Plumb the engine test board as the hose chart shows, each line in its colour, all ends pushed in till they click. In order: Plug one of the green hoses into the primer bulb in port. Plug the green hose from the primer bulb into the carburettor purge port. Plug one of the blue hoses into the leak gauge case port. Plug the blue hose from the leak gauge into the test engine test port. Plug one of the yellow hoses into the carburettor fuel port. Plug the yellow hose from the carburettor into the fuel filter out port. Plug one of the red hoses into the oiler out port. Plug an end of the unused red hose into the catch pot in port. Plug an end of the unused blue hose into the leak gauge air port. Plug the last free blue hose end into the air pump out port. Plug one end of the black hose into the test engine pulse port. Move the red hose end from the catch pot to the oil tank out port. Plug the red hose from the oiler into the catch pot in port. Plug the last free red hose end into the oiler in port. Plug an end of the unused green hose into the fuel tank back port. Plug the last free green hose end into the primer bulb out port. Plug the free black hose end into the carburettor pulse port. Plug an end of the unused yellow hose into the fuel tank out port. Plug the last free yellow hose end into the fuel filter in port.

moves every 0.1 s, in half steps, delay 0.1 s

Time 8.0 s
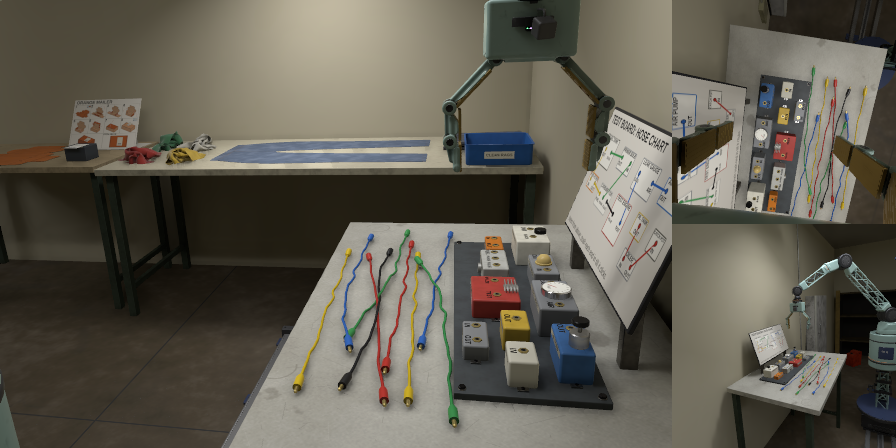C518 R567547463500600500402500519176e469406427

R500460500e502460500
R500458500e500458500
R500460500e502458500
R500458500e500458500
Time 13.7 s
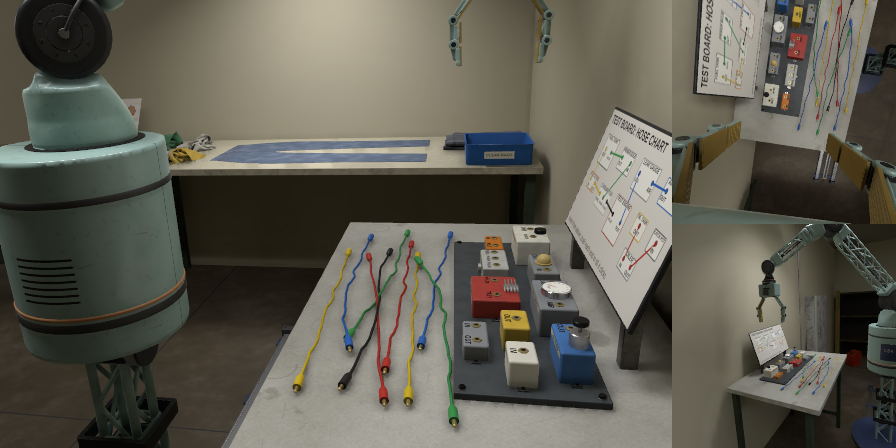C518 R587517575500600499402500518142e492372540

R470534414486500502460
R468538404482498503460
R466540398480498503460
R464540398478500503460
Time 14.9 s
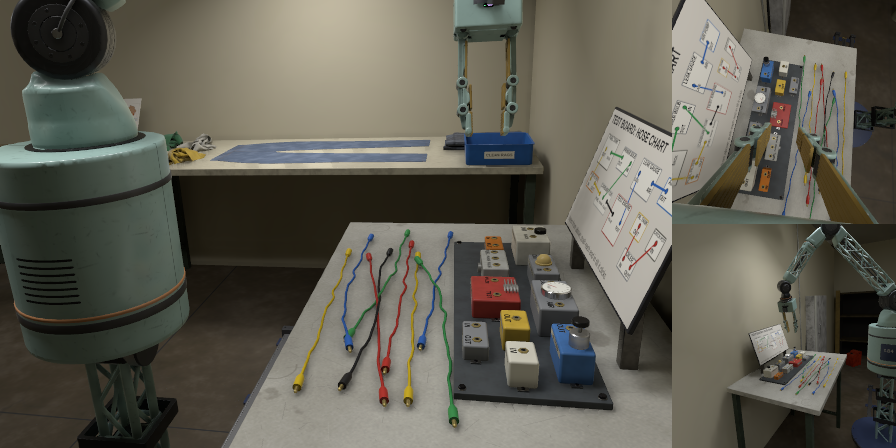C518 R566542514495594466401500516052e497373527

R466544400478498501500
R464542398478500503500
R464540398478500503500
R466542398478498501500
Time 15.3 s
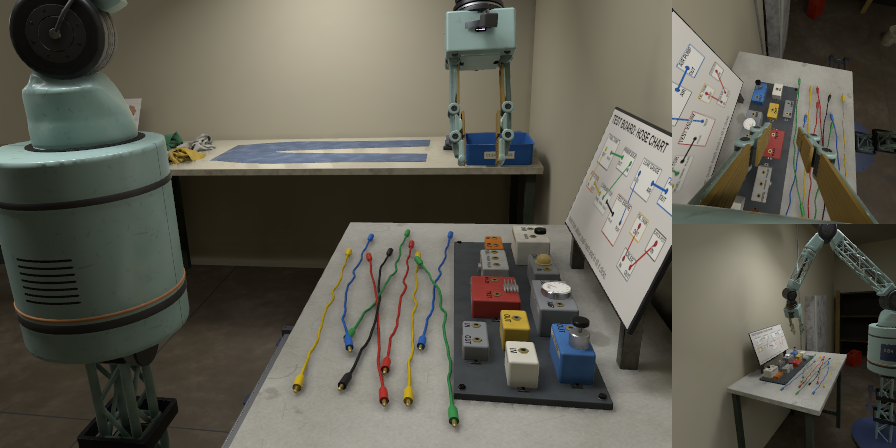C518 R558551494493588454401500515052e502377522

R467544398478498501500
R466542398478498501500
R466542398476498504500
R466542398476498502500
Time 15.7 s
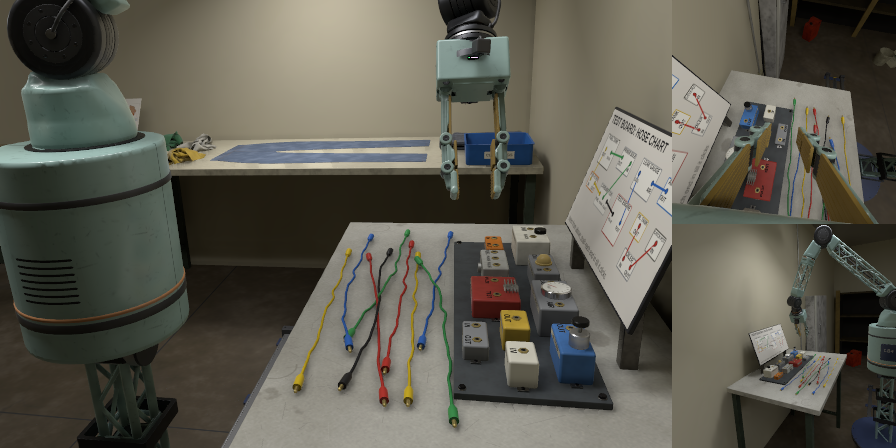C518 R551560473492582443401500514052e510385515

R466544400478500501500
R466544400478500501500
R466542398478498503500
R466546400478498501500
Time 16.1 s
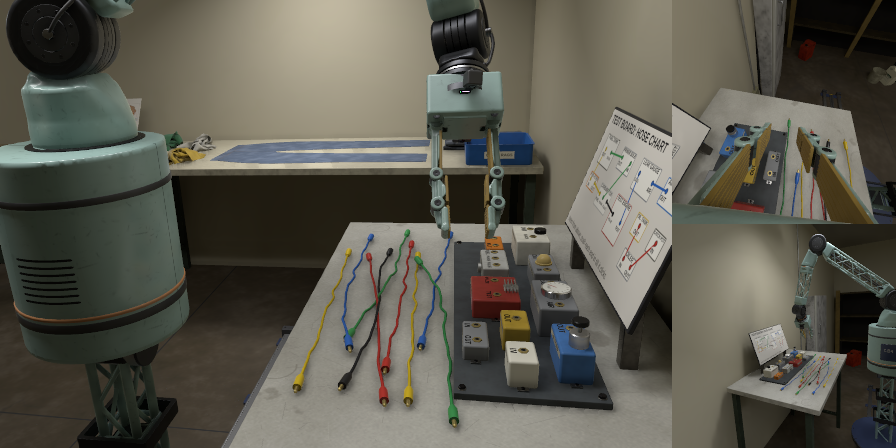C518 R543569452490573432401500514052e519396507

R468550404478498501500
R470564412478498501500
R476576423480498501500
R482588440480498501500
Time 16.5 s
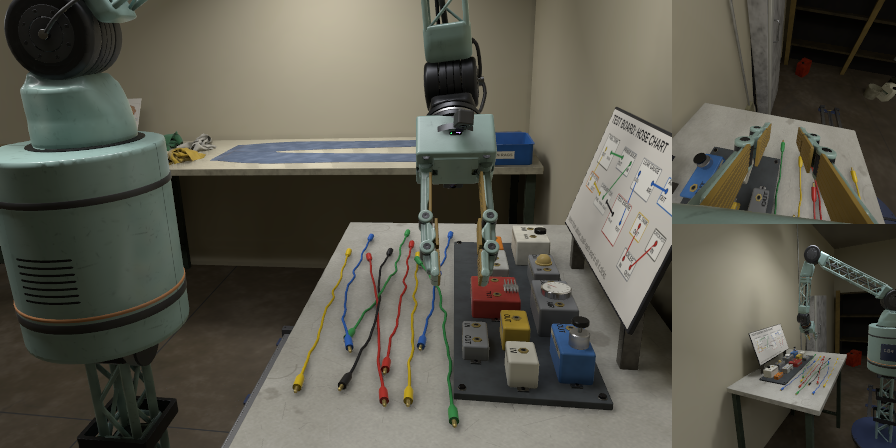C518 R537581433489564424401500514052e530413497

R487592456482496501500
R492586473486496500500
R496572485
R498560490496498499500
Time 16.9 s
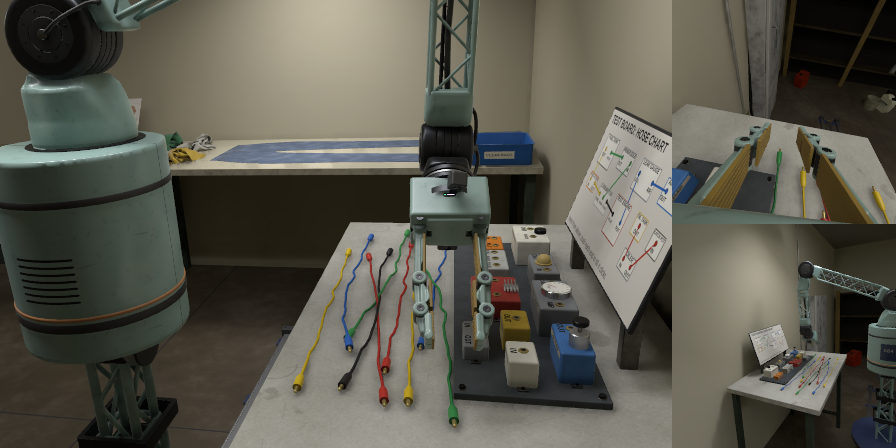C518 R534598424489555417401500513052e541435494

R496554490
R499542492
R499528494
R500514498
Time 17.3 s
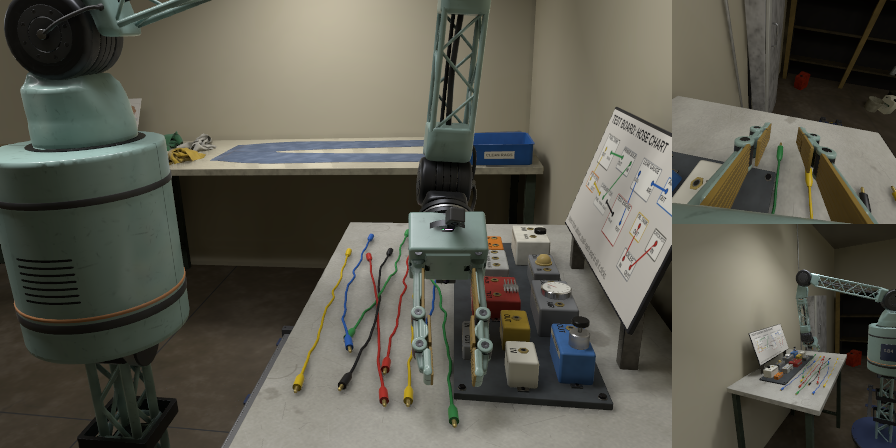C518 R534608423489554416401500513052e544445493

hold
hold
hold
hold
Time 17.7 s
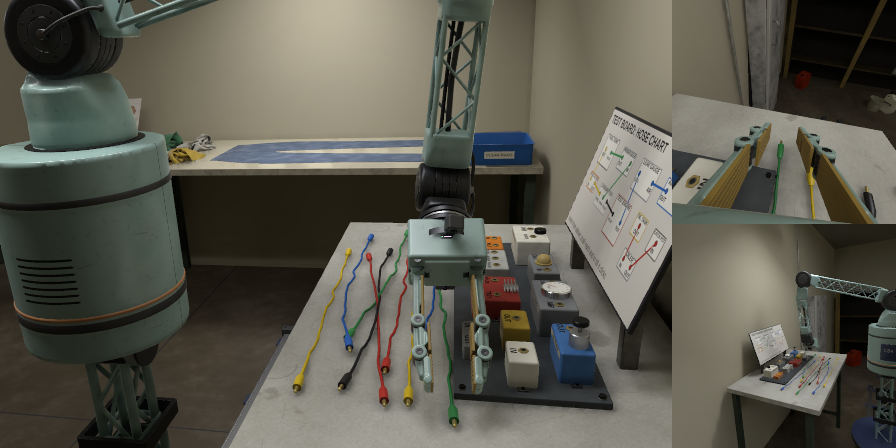C518 R533609423490554417401500513052e544445493

R500508500500500500470
R500516502
R503530504500498500500
R503538506
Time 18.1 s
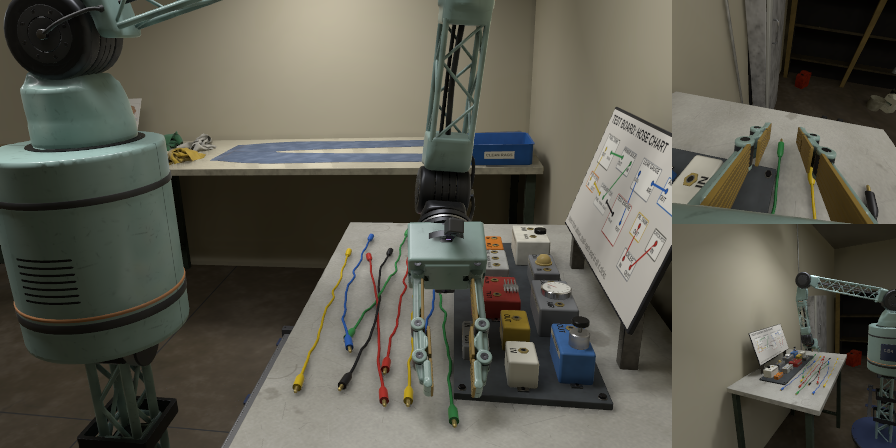C518 R534613423490554417401500512040e545449493

R503538506
R501530504
R500520502
R500516500
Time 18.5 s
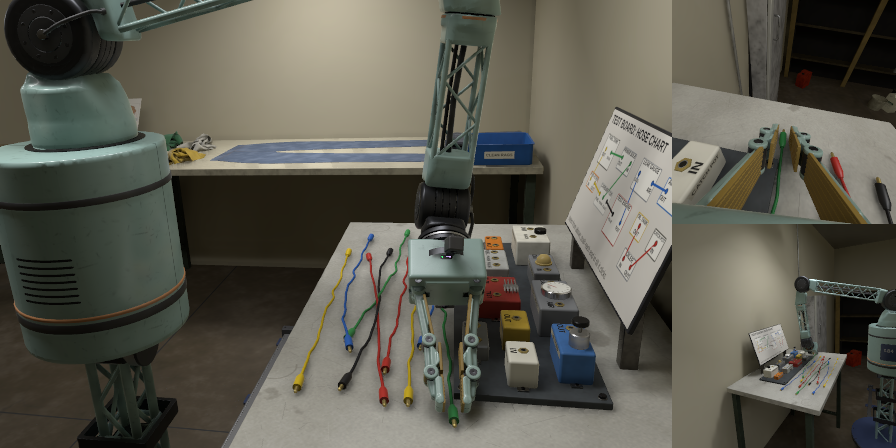C518 R534619424490554416401500512022e547455494

R500510500
hold
hold
R500502500502500500490
R500502500502500500490
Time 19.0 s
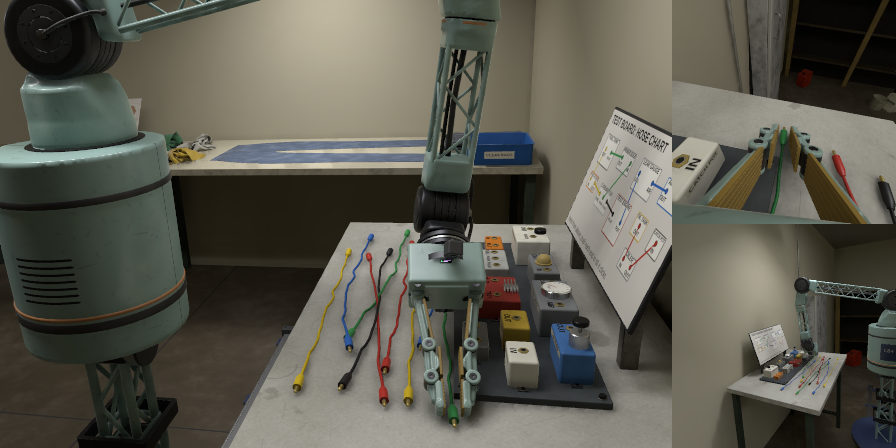C518 R534620424490554416401500512022e547456494

R500502500500500500490
hold
R500502500500500500493
R500502500502500500493
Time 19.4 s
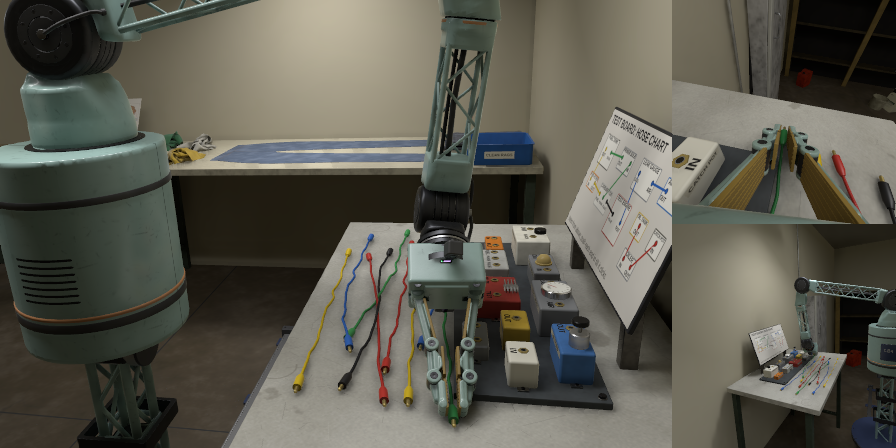C518 R534620424490554416401500512013e547456494

R500502500502500500493
hold
hold
hold
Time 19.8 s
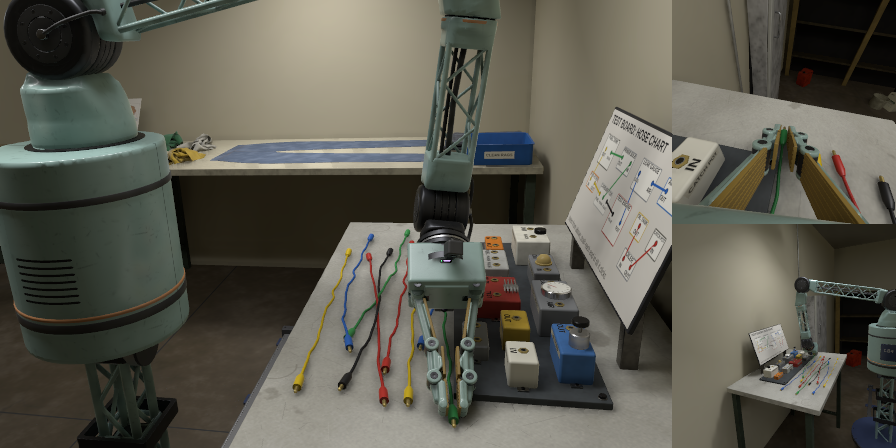C518 R534620424490555417401500512012e547456494

R500502500500500500500
hold
hold
R500494500
R500482500
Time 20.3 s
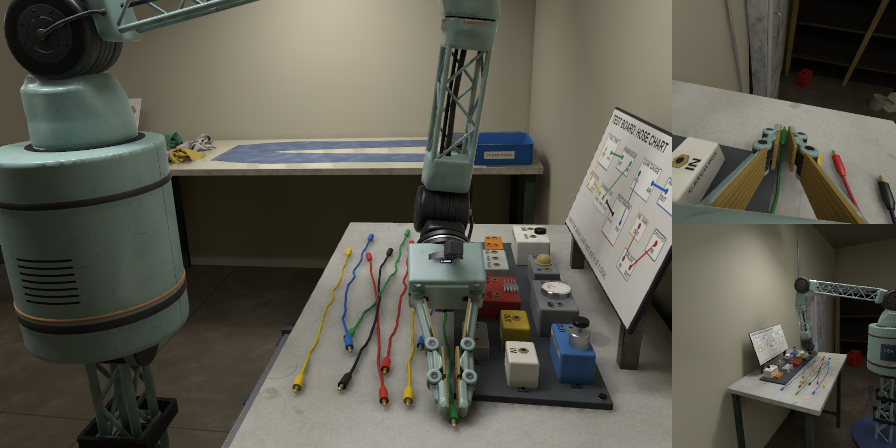C518 R534620424490554417401500512012e547456494

R500460500502500502500
R500442502504502501500
R504424514511506502500
R508414525519512505500
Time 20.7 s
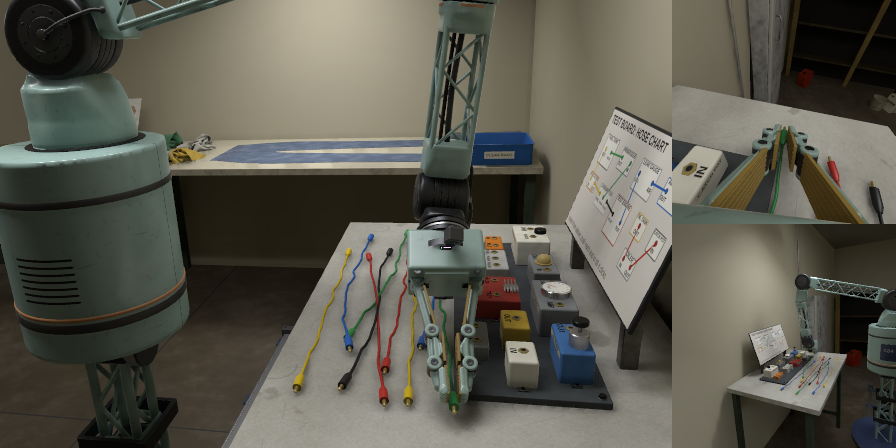C518 R534611424490556418401500511012e543442493

R514416548527516506500
R519428568533518507500
R522448586537516506500
R525464591539516504500
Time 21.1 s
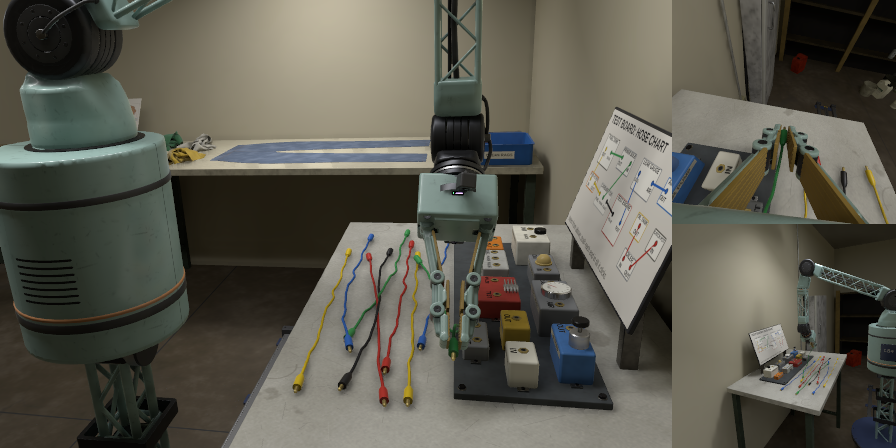C518 R537595435482570431402494519012e533417495

R523474594541514502500
R525478591542514499500
R520478588542514497500
R520480586544512495500
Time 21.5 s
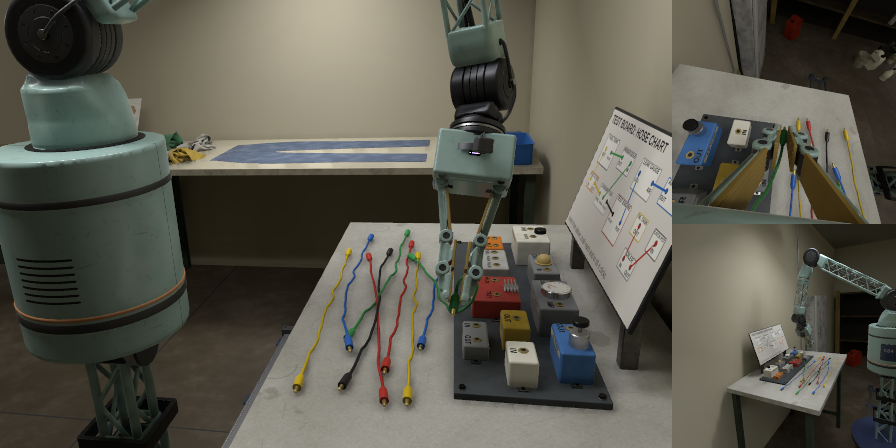C518 R541589454477584452404488525012e525404496

R519480584545512493500
R521480584545510493500
R529482580545510491500
R539484577543510489500
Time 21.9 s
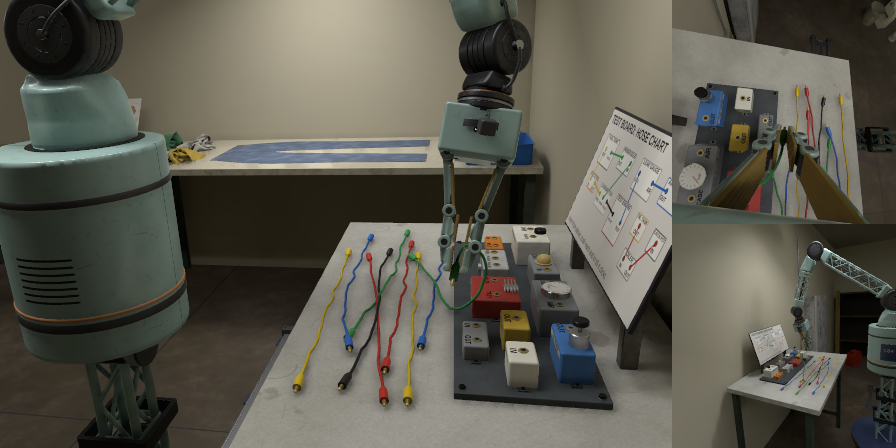C518 R545585471479595477405485528012e518394493

R550486569543510487500
R559488564542508485500
R569490554544508483500
R576492547542508481500
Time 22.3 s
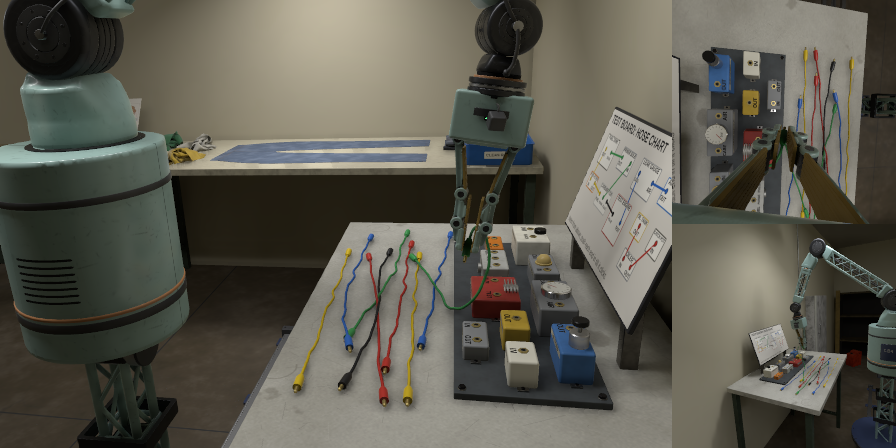C518 R555582485486599502405486530012e516392488

R584492543541508479500
R590492542541508477500
R594494542541510475500
R596496541538510474500
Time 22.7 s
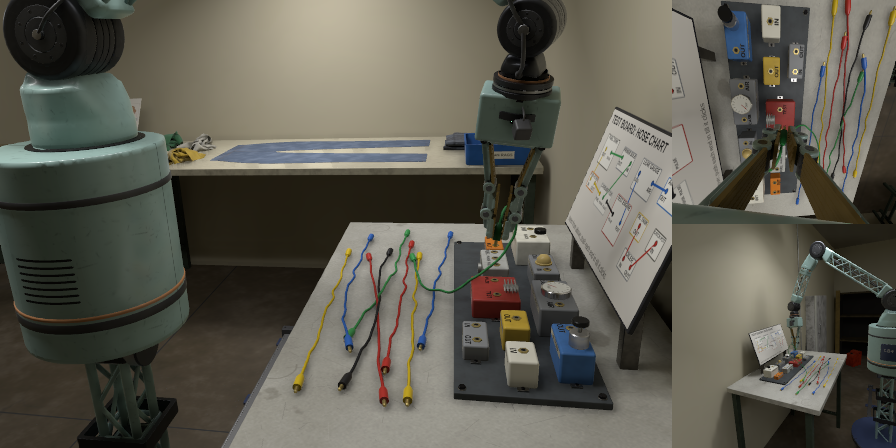C518 R572580494499596526406490531012e518396480

R594510544536510472500
R588526543532508473500
R568546532525508478500
R546556519518506485500
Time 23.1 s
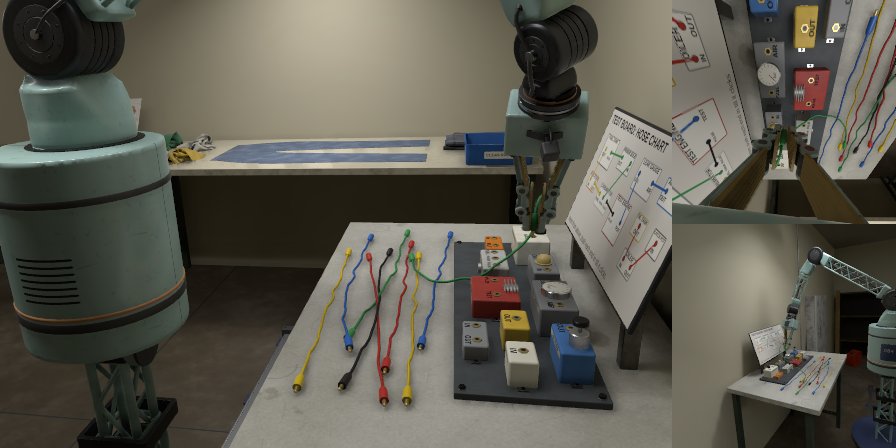C518 R590584503514588545406497534012e524407475

R526556510
R515554506505504493500
R507542503
R502530502
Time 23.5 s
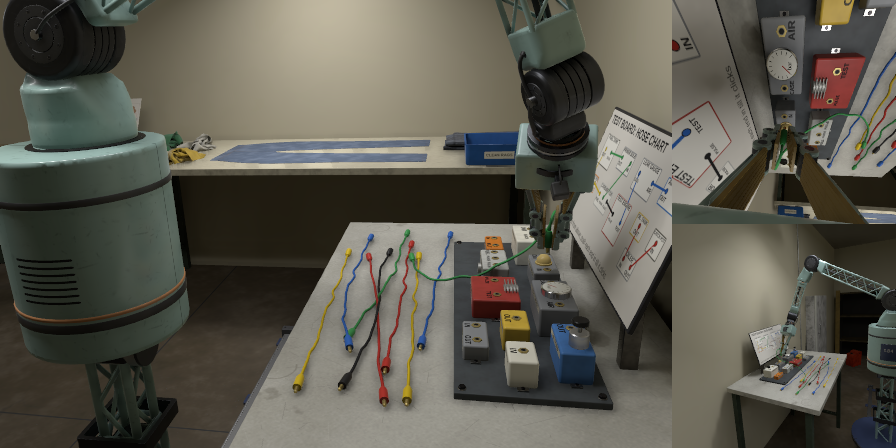C518 R595595505519584550407499536012e530417473

R500516500
R500508500
hold
hold
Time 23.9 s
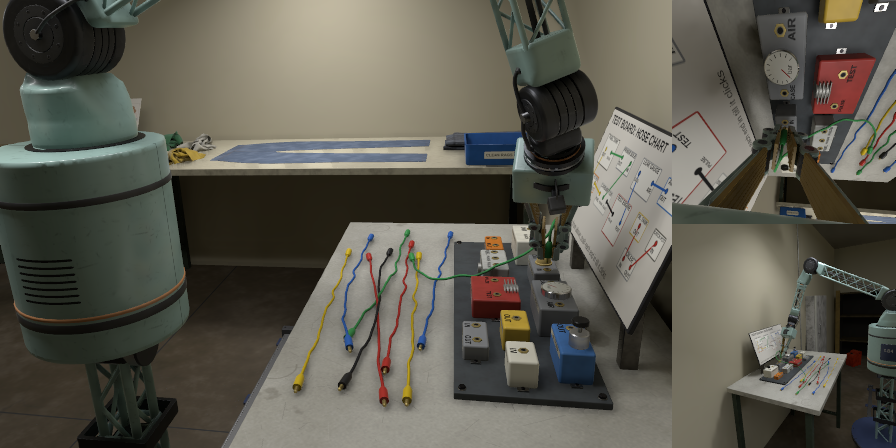C518 R595598505520584550407500537012e531419473

hold
R500504500
R500512500
R500518500
R500518500
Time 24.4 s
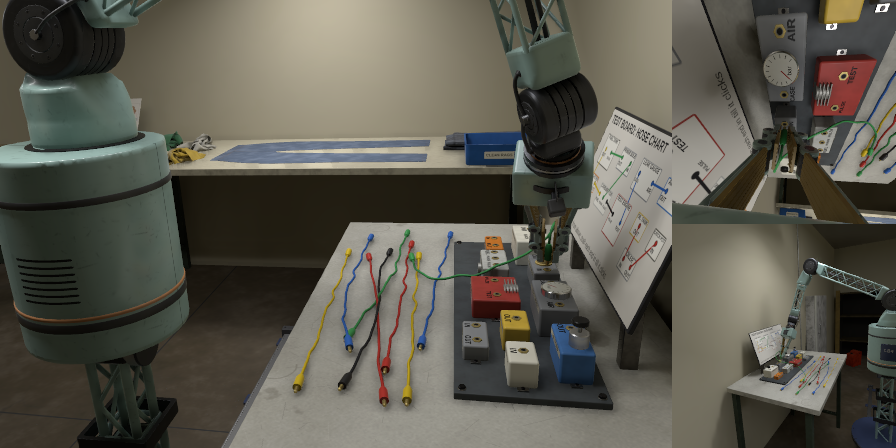C518 R595600505520584550407500537012e532421473

R500516500
R500516500
hold
hold
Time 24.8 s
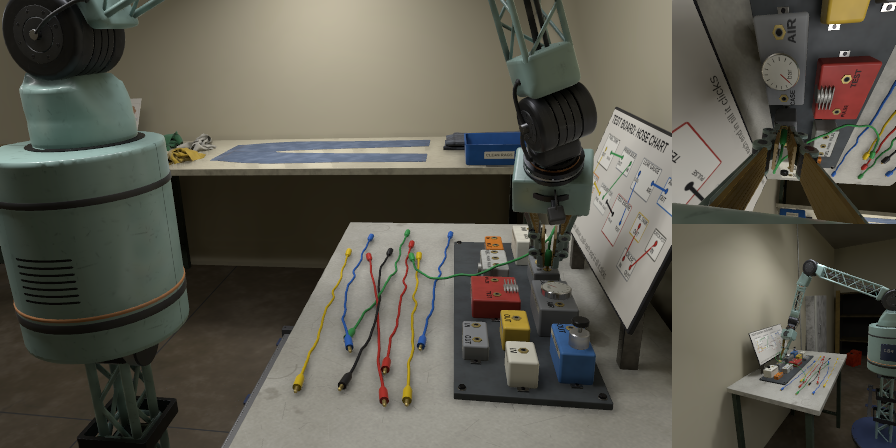C518 R595602505520584551407500537012e532423472

hold
R500514502
R500524502
hold
R500520502
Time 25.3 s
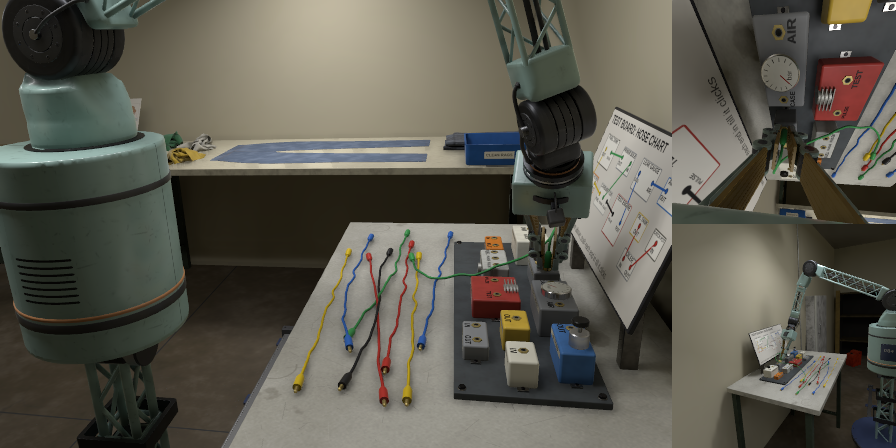C518 R595604505520584551407500537012e533424472

hold
hold
R500504502
R500498502
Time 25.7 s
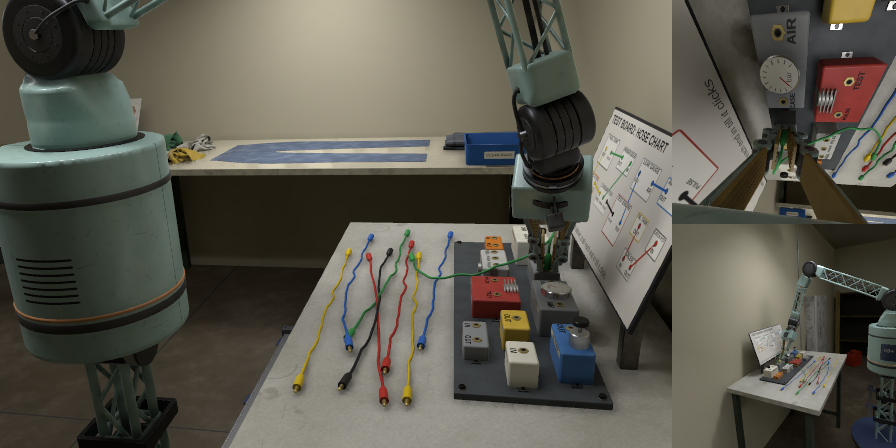C518 R595604505520583551407500537012e533424472

R500496502
hold
R500496500
hold
